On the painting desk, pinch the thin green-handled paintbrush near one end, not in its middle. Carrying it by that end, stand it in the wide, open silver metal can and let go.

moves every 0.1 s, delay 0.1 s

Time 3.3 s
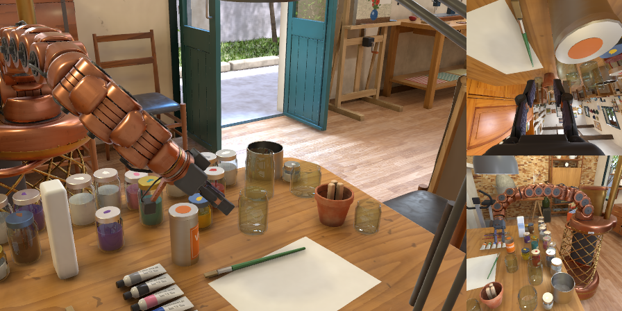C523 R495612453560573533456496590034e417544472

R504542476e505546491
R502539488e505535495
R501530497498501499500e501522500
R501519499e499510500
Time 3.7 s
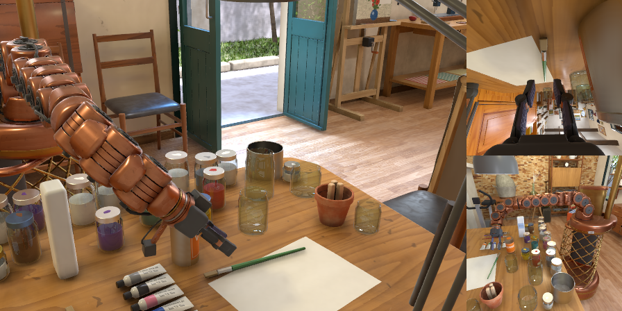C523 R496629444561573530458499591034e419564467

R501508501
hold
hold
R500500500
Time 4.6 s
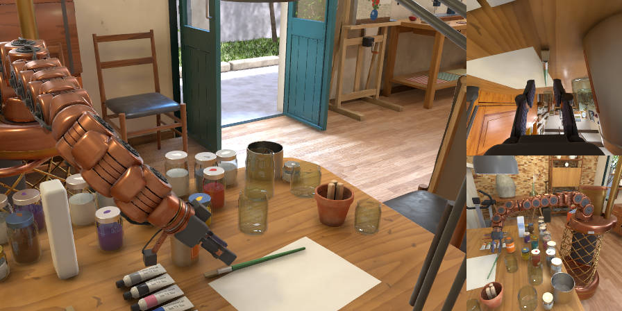C523 R496633445562573528458500591034e418567467

R500517503
R499517502
R499514501
R500510501
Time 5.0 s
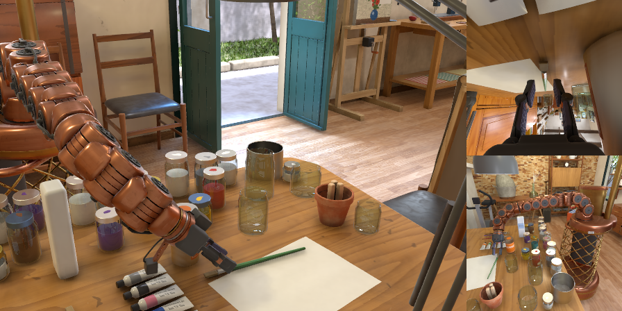C523 R496639445562573528458500591034e419571467

hold
R500501500
R499499499500501500466
hold
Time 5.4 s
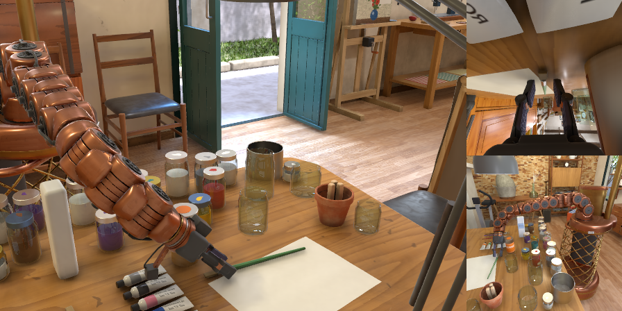C523 R496642446562573528458500591034e418573468

R500500500500500500500
hold
hold
hold
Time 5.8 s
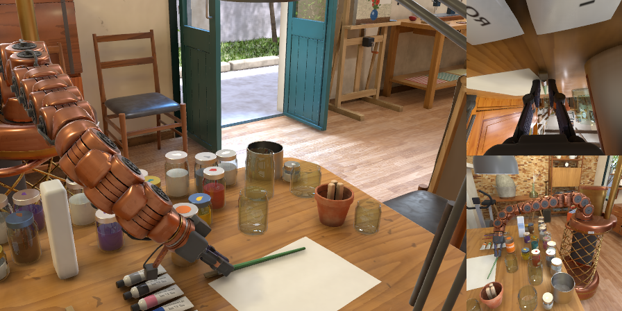C523 R496642445562573528459500591011e418573468

hold
hold
hold
hold
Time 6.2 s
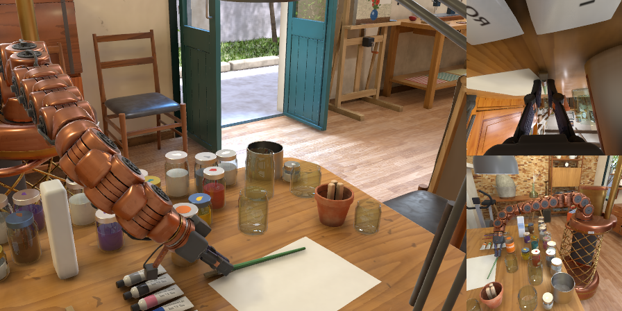C523 R496642445562573528459500591011e419573468

R500493500
R500485501
R500474502
R501466504500499500500
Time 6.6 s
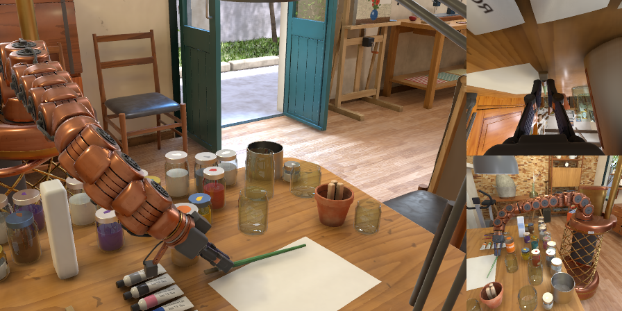C523 R496638446562573528459500591010e418567468

R502454507498498499500
R503450511496496499500
R504447515493494498500
R505449521492492497500
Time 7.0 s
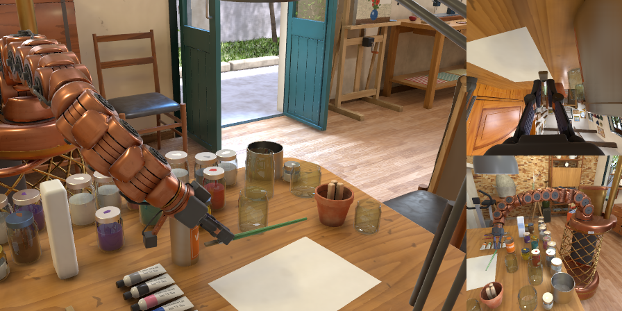C523 R496622448563573527457504590010e419552471

R505451524489490495500
R506455526487488495500
R507461527486488495500
R507465527486488495500
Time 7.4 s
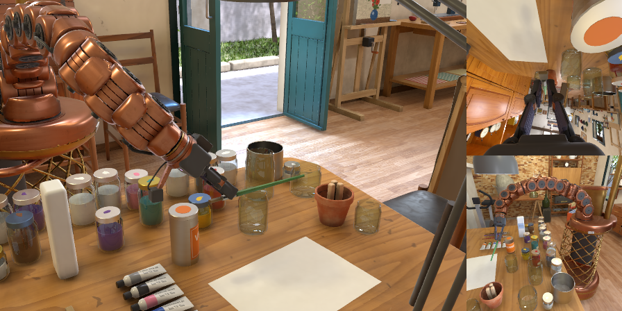C523 R499600459565573523445523580010e420526484

R505470527486488495500e501470530
R506473527485488496500
R506476526485488496500
R507476526485488496500
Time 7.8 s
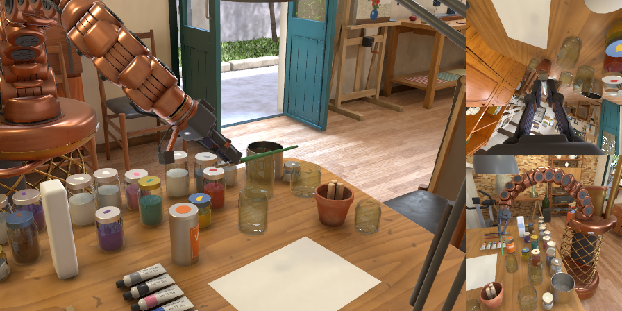C523 R500590469567572519437541566010e420516494

R506480527486488496500
R507480527485488496500
R506483527485488497500
R506484526485488497500
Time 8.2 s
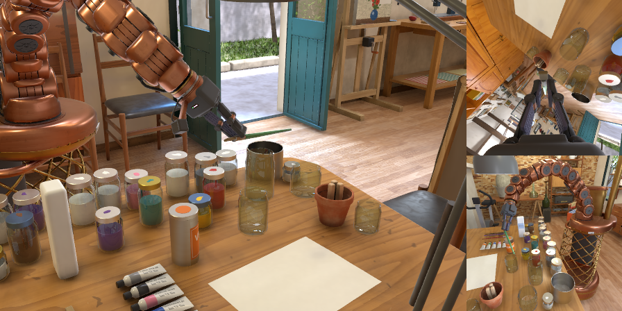C523 R503581480569571515431557544010e422506507

R506484527485489497500
R506487527485489498500
R507486526484489498500e506487534
R506487526484489498500
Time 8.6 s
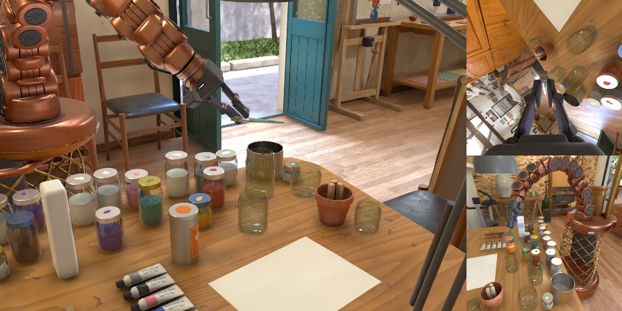C523 R505575491570571511429568519010e423499519

R505489527484489499500
R506489527485489499500
R506489527484489499500
R505492526484489499500
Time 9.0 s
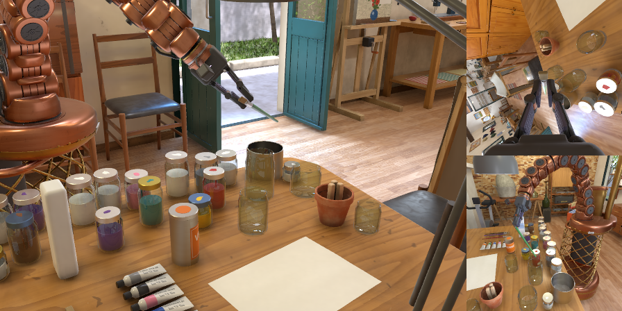C523 R508569504571570505431571487010e424493536

R506492527485490499500
R506491528485490500500
R506491528484489500500
R506493528484489500500e502496534
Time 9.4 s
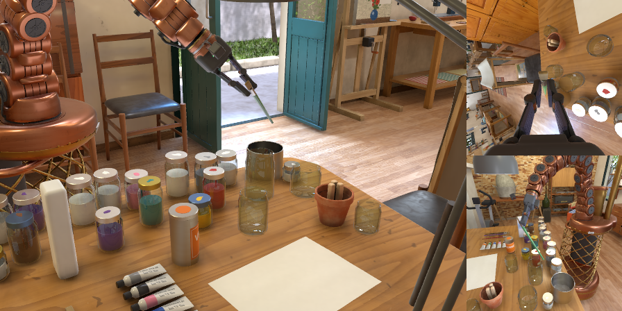C523 R509566514572570501435567465010e424490545

R506495529484490500500
R506496529484490501500
R506495529484490501500
R507495529484489501500
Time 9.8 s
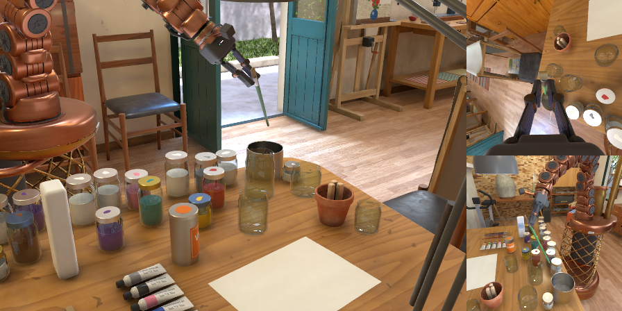C523 R512563527572569495444554438010e424488562

R506496531484489501500
R506498531484490502500
R506499532484490502500e501508540
R507500533484490502500e501510540
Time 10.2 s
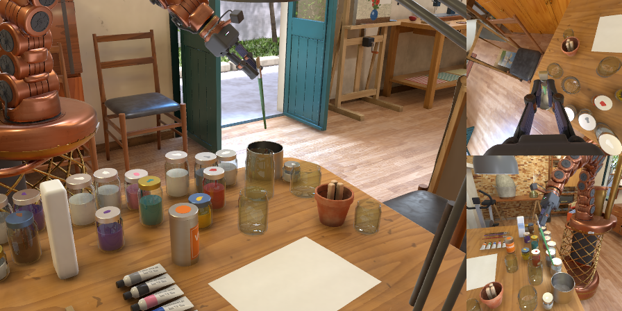C523 R514562539572568491453539421010e424489573

R507501534485490502500
R507501533486491503500
R506502529488493502500
R505503524491494501500
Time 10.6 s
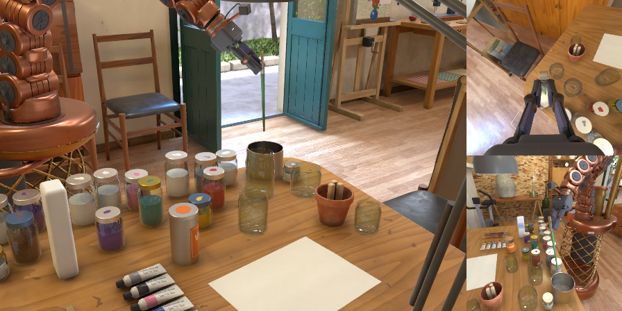C523 R517562553572568485464518408010e424493589

R503502514
hold
hold
hold
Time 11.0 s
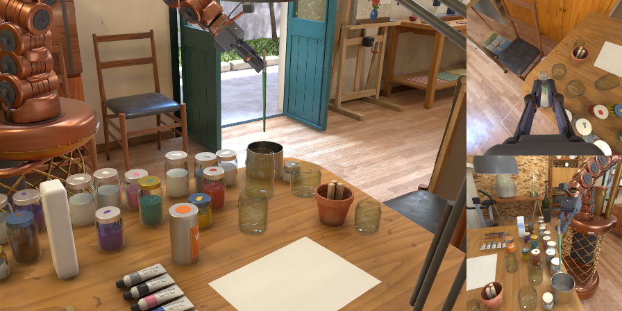C523 R518563560572568484469510406010e424496595

hold
R499509498
R499518497
R499527496e509507492
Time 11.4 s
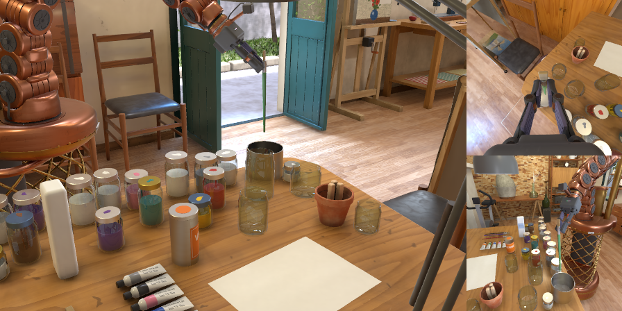C523 R518564559572568484469510406010e424496595

R498532495e511510492
R497538495
R497539496499500501500
R499536496
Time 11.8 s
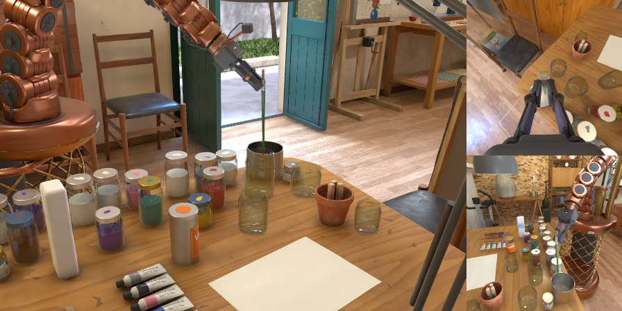C523 R518577557572568484469511406010e429500591

R499534497
R499530499e506529507
R499523499e506519502
R499515499e505510499
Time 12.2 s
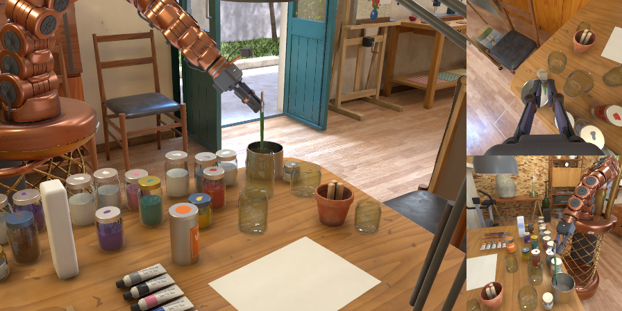C523 R517591557572568484469510405010e432514596

R500509500e502504499
Re502501499
hold
hold
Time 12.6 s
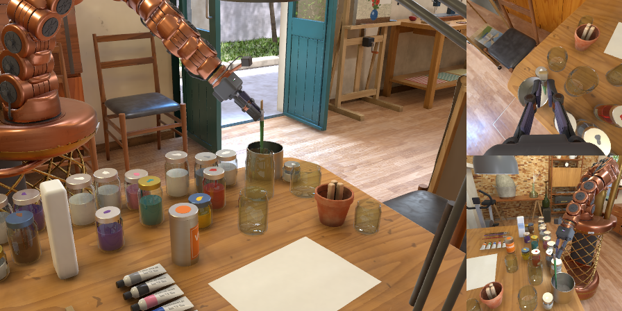C523 R517596556572568484469510405010e434517596

hold
R499500499500500500535
hold
hold
